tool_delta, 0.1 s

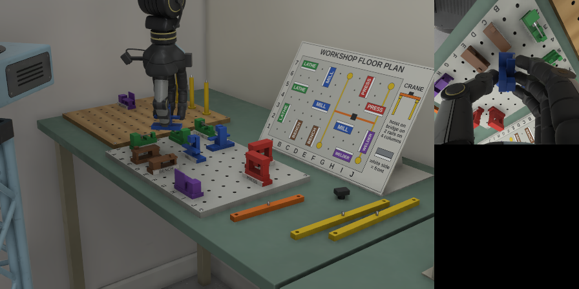R -123 422 1351, 0 100 6, 14 -6 99, 23, tips 0 -24 176, 30 22 178, 0 22 178, -30 22 178. Camera 539, 0 35 94, 100 0 0

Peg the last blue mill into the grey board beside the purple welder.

R453458498500498537485t500510497i500495498m500496499r500494498
